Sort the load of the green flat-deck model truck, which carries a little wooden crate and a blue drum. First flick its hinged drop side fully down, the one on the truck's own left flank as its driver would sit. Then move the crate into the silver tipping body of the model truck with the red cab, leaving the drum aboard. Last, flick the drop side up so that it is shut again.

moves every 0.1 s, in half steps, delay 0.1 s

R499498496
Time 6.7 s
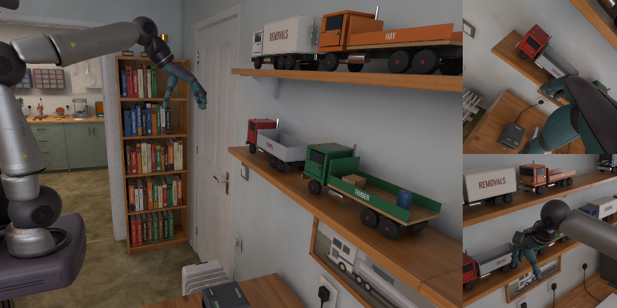C516 R462530481500600500593500537096t515488623i521606624m504606625r487607622l472604602e373504413

Rm500498500
Ri498500500m500481499r500489501l500498501
R500500497i496500500m500456485r500458494l502476507
Ri495500500m502445462r502437467l506446496
Rm502460457r503450448l507440468
Ri498500500m502483470l505463455
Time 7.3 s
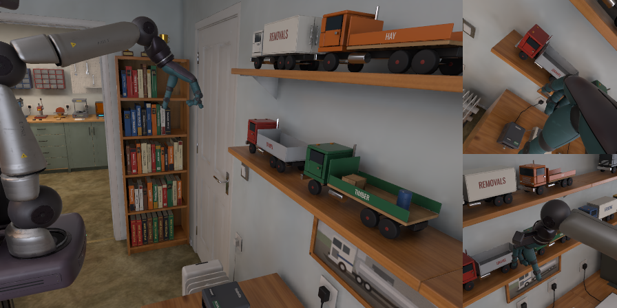C516 R462530481500600500593500537076t515488623i517605624m505552599r489549602l476561605e373504413

Rr501497480l501490465
Rm500499494l500500486
Rt500501500i500499500m500500495r500501495l500501494
R506500486499500499500t500512501i500489501
R520502471497498497500t500515501i500487501
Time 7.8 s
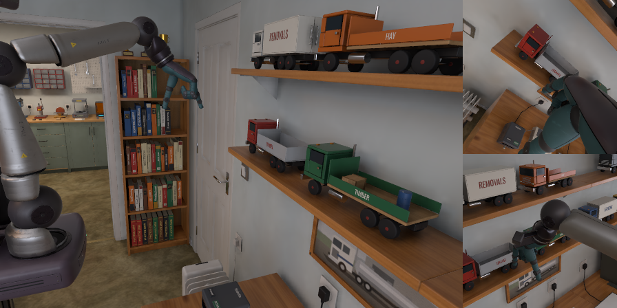C516 R462530481500600500593500537069t515489623i515604624m506543575r490540568l478539561e373504413

R538506447495498494500t500515501i500485501
R556510425493498493500t500513500i500487500
R570512410491498490500t500507500i500493500
R577512400489496488500t501520499i501481499m500500497r500500497l500500498
R580512398489496488500t500507500i500493500m500500499r500500499l500500499
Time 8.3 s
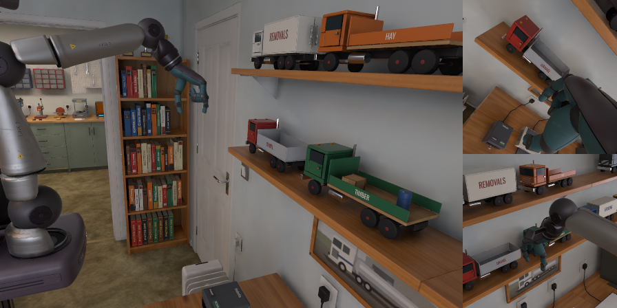C516 R473532469505600495592497538038t515510624i516583625m506543574r490540566l478539560e373504413

R580514395489496488500t501518497i501482497m500500498r500500498l501500498
R579514396489498488500t499493500i499508500m500500502r500500502l501500501
R579514396486498488500
R580514398486498488500
R580514398488496487500
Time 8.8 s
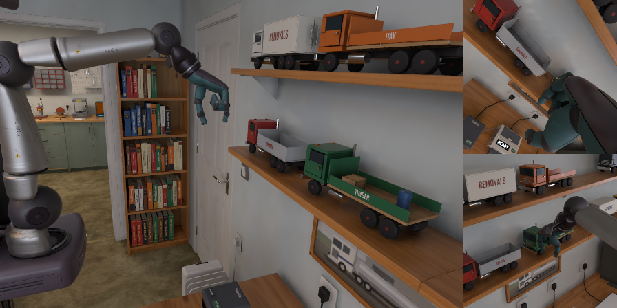C516 R491535447513598487591493541032t515515624i515580625m506543574r490540566l479539559e376504416

R580514398489496488500
R580512395489496488500
R580512395489498488500
R579514396488498487500
R579514396488496487500
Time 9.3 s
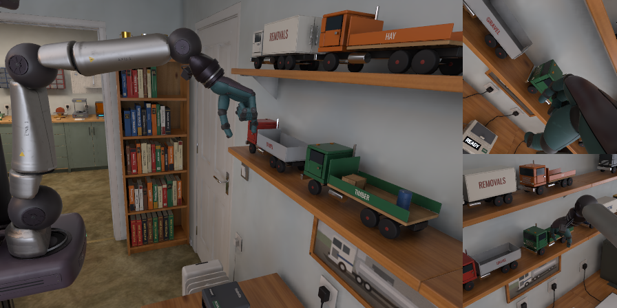C516 R509538426522595480589489544035t515512624i515581625m506543574r490540566l479539559e386504422

R579514396488496487500
R579514396488496487500
R577514398489498488500
R577514398489498488500
R577514398489496488500
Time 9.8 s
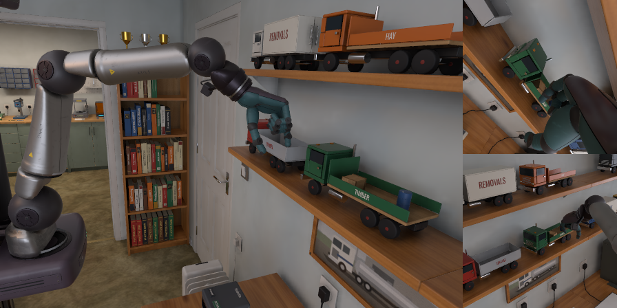C516 R527541404531591472587485547035t515512624i515581625m506543574r490540566l479539559e401507423

R574514400486496488500
R571514406489496488500
R559510419491498490500
R546508437493498493500
R528504459495500494500
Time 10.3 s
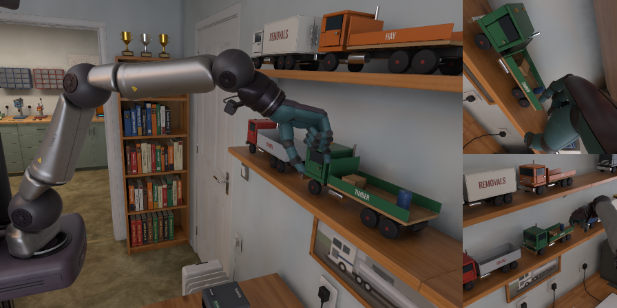C516 R543544384538586466584483551035t515512624i515581625m506543574r490540566l479539559e418513417

hold
hold
hold
hold
hold
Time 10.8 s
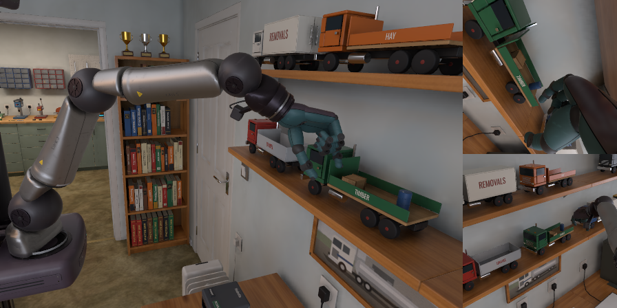C516 R546544381539585465584482551035t515512624i515581625m506543574r490540566l479539559e422516414

R497498500
hold
R508504506
R525514513
R544524522
R558532526e555536510
R565534530e560544510
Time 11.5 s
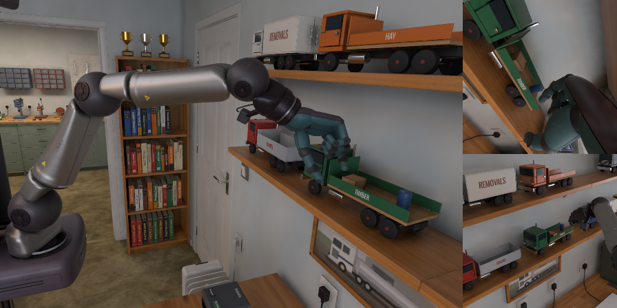C516 R551547383539585465584482551035t515512624i515581625m506543574r490540566l479539559e425518414

R565536530
R565534530500502500500
R562534530
R551536524
R533542516
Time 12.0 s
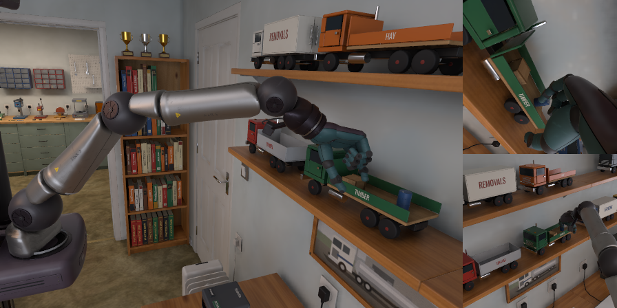C516 R565555389539585464585483550035t515512624i515581625m506543574r490540566l479539559e438528416

R514540506
R500534503500500497500
R490524498
R483512496
R475504490
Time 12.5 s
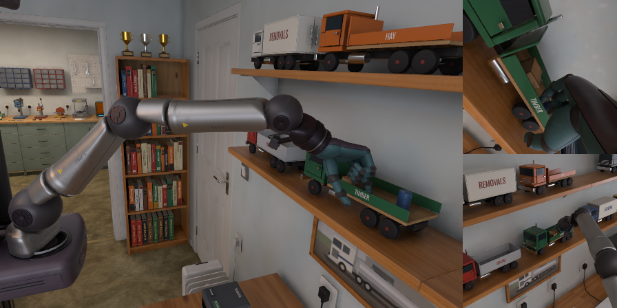C516 R568562391539585464585482550035t515512624i515581625m506543574r490540566l479539559e441531417

R469500487
R465502486
R469506487
R476508492
R486508496
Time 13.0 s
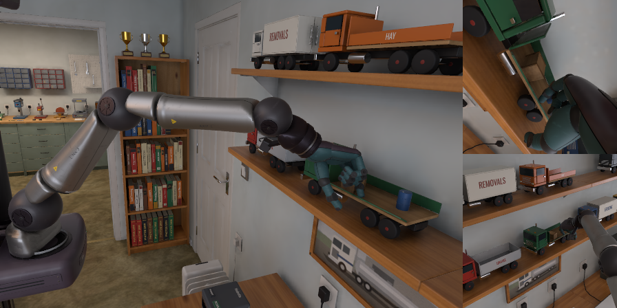C516 R562563388539585464585482550036t515512624i515582625m506543574r490540566l479539559e436526417

R493504498
R496502498
hold
hold
hold
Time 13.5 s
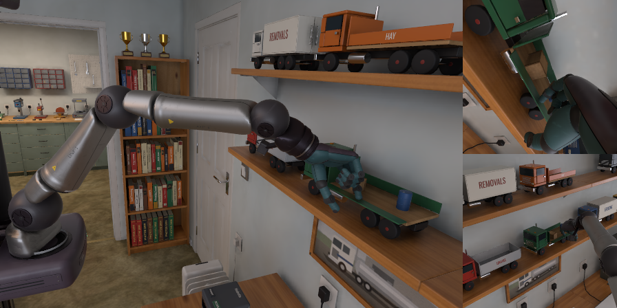C516 R561564388540585464584482550036t515512624i515583625m506543574r490540566l479539559e435525416

hold
Ri501499501
Rt500497500i501501501
R493486498
R490472501500500503500
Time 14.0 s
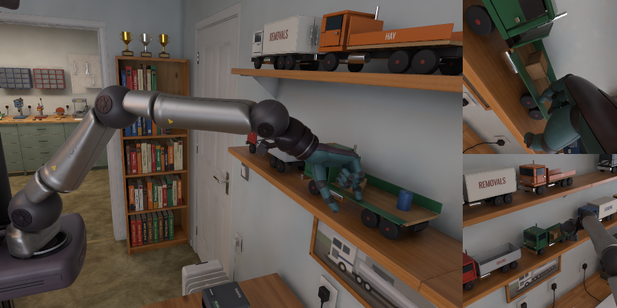C516 R561564388540585464585481550038t515511624i515583626m506543574r490540566l479539559e435525416

R498456518501500504500i501501500
R508452544503500506500
R522456569503500506500i500500499
R533462584503500506500
R538464590503500506500
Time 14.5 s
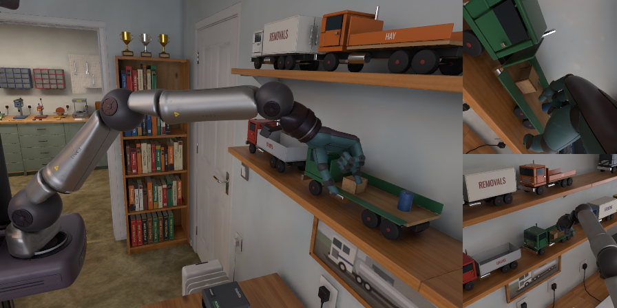C516 R563556395537586466585484550039t515509624i516584625m506543574r490540566l479539559e437526418

R537466588503500506500
R533484572503500506500
R527508548
R522530518503500503500
R517538498
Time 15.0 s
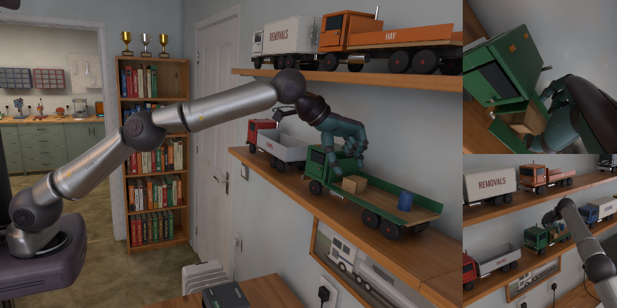C516 R571553411533588467586487550039t515509624i516584625m506543574r490540566l479539559e448539420

R512536486
R508532485
R502520490
hold
R497502500
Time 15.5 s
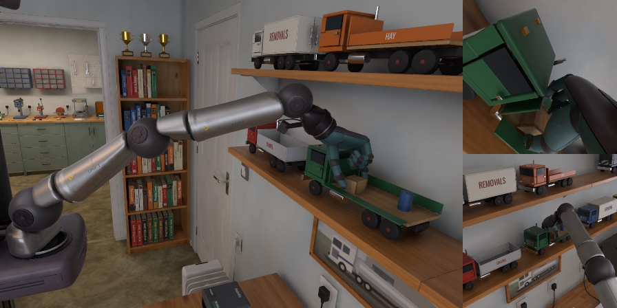C516 R574560409532589468586487550039t515509624i516584625m506543574r490540566l479539559e451542419

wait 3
R496498498
R493496498
hold
hold
R494498500
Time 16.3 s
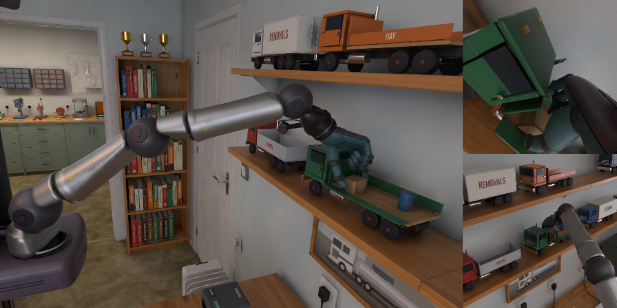C516 R574560409532589468586487550039t515509624i516584625m506543574r490540566l479539559e450542419

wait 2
Rt500504500i499496500
Rt500505500i499494500
hold
Rt500504500i500495500
Rt500503500i500495500
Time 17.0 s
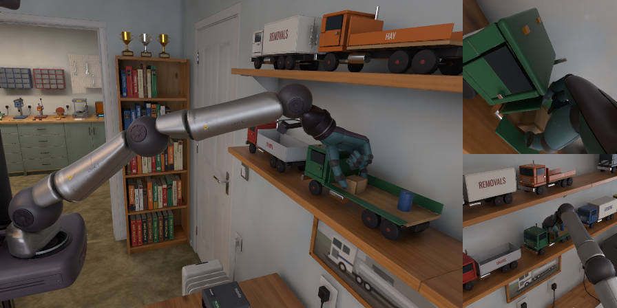C516 R573560409532589468586487550033t515513624i515579625m506543574r490540566l479539559e450542419

Rt500503500
Rt500504500i500496500
Rt500504500i500496500
Rt500501500i500499500
Rt501504499i501495499m500500499r500500499l500500499
Rt501509499i501491499m500500497r500500497l500500497
Rt501511498i501489498
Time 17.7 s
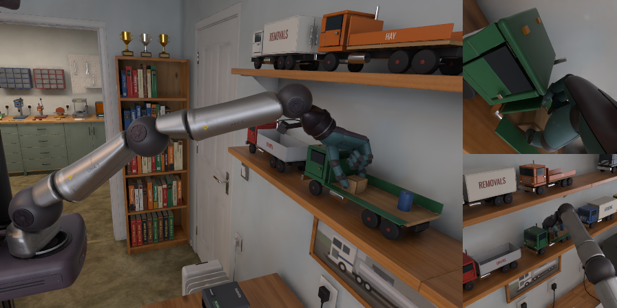C516 R573560409532589468586487550026t515517624i515574625m506543574r490540566l479539559e450542419

Rm500500497r500500497l501500497
R494492500t500512498i501489498m500500497r500500497
R490484498m500500497r500500497l501500498
R478476493m500500497r500500497l500500498
R460470485
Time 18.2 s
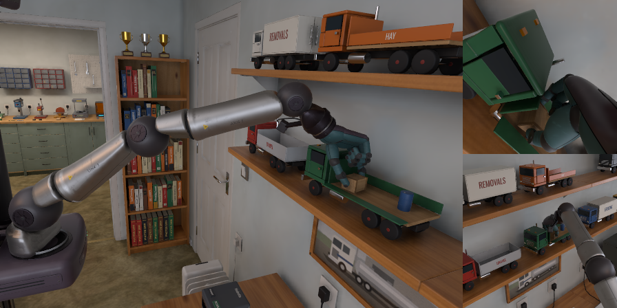C516 R573559409532589468586487550025t515518624i515573625m506543569r491540561l479539555e450542419

R433472477m500500497r500500497l500500498
R408474473499498499500e409402528
R393480492497490497500t501512498m500500497r499501498l500501498e389396530
R389482520495482494500
R403486563493470493500
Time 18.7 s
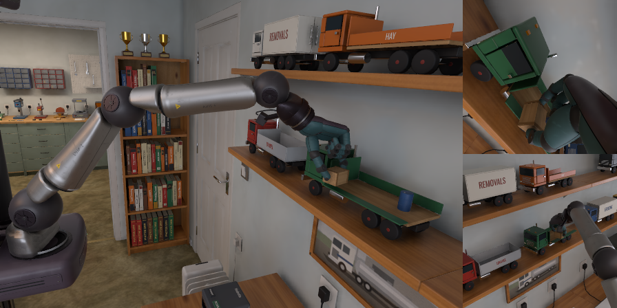C516 R558554405535588468584486552025t515518624i515573625m506543564r490540557l479540552e435525423

R422490595491462490500m500501499r500501499l500501499
R436492617491458490500
R443490625491456487500
R443490625491456487500m500501499r500502499l500501500
R443488625491454487500
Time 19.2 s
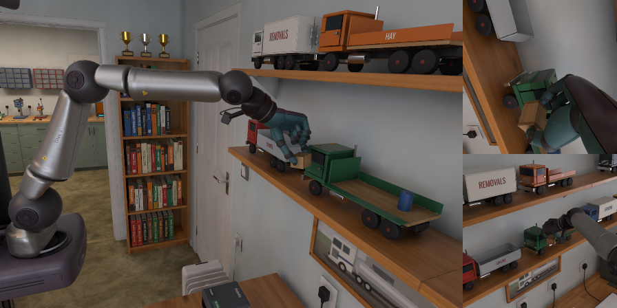C516 R543551426550582474565484574025t515518624i515573625m506544563r490541556l478541551e414512425

R443490622489454488500
R446490622489454488500
R446490622491454487500
R446490622491454487500
R446490622491456487500
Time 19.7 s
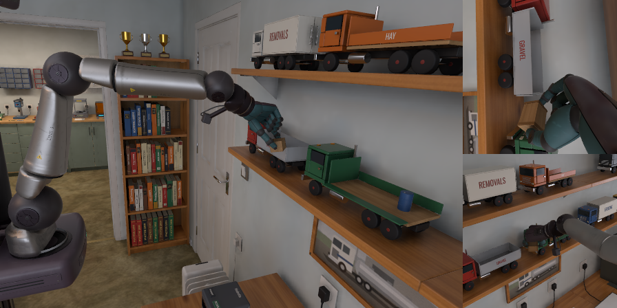C516 R532549453565575487535485593026t515518624i515573625m506545562r490543556l478542551e404508424

R450490621491456487500
R471490618492464488500
R496492612495474491500e528512528
R517496593496486496500
R525500569
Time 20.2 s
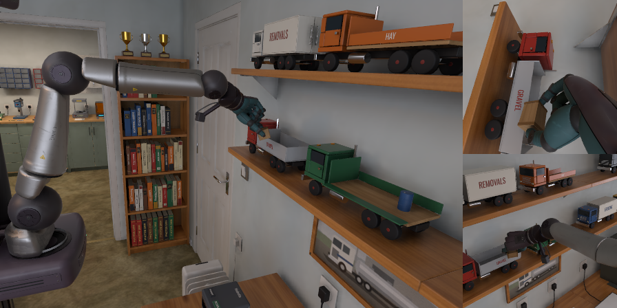C516 R525547479572569501508490599026t515518624i515573625m506545562r490543556l478542551e403507425

R519498539
hold
hold
hold
hold
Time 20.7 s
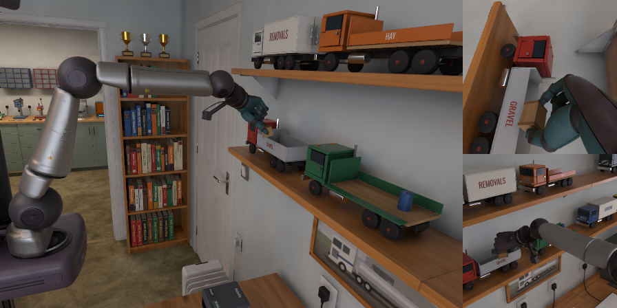C516 R529547486572569502507490599026t515518624i515573625m506545562r490543556l478542551e408510430

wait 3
R499498496
hold
R499498496
hold
hold
R518498502
R540498512
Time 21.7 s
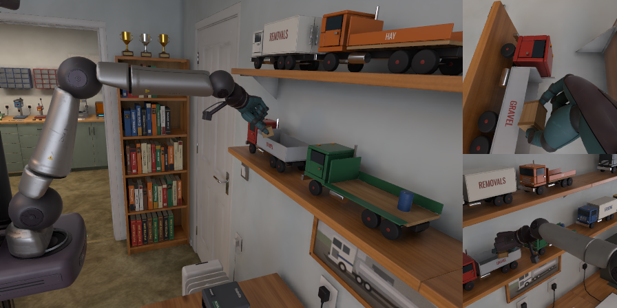C516 R529547486572569502507490599026t515518624i515573625m506545562r490543556l478542551e408510430

R564500517
R575502524501498501500
R573510521502498509500
R563518519505500517500
R543532509507500529500
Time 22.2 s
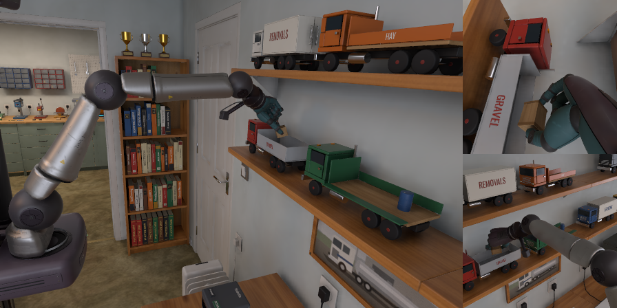C516 R543548491570571503506490599026t515518624i515573625m506545562r490543556l478542551e421517434

R525542504508500539500
R514548498508500541500
R507548496508500539500
R503540497506500524500
R500530497504500513500
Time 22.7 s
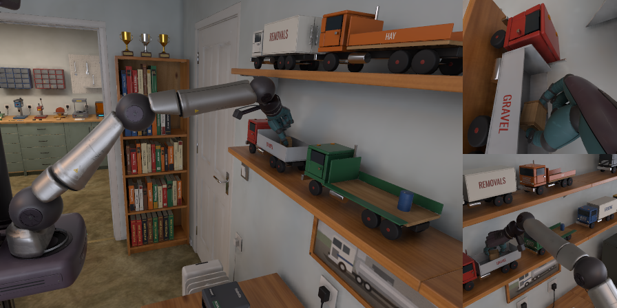C516 R547558492549587506510487599026t515518624i515573625m506545562r490543556l478542551e437530438

R496516498
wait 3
Rt501508499i501491498
Rt500503500i500497500
Rt500499500i500501500
Rt500497500i500503500
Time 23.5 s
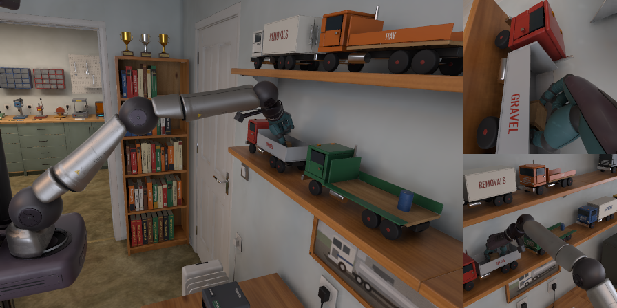C516 R547561492546588507510487599027t514518624i514574625m506545562r490543556l478542551e440533437

Rt500495500i500505500
Rt501493500i501508500m500499505r500498504l501498503
Rt501496500m500498507r500499504l500499503
Ri500503500m500499508r500498507l500499504
R494494497m500500506l500499502
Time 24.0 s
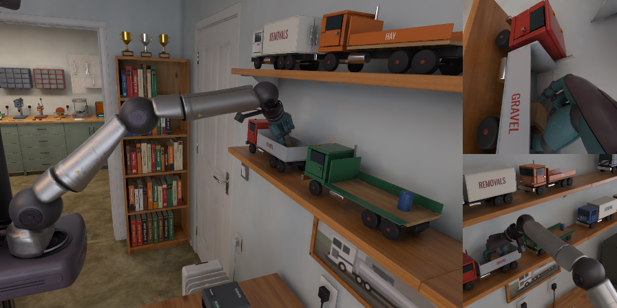C516 R547561492546588507510487599037t515511624i515582625m506543568r490541559l478541554e440533437

R487482495499500490500m500500505r500500504l500500502
R476464492497500481500r500500502l501498503
R464450487496500471500r500500502l501499504
R451444482493500469500
R433452471494500470500r500500501
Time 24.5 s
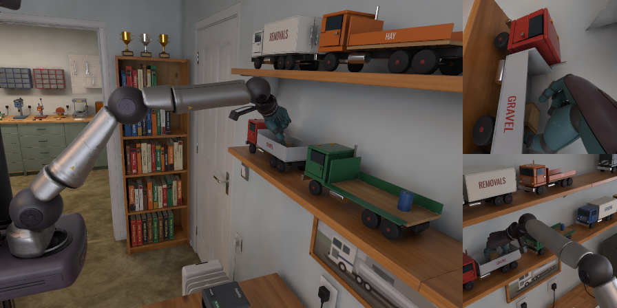C516 R544555491556583506509487599037t515511624i515582625m506543574r490540565l479539559e433526436

R417464459494500473500
R405476443495500477500
R407486427494500478500
R431500406495496480500e409460456
R462514389495494483500
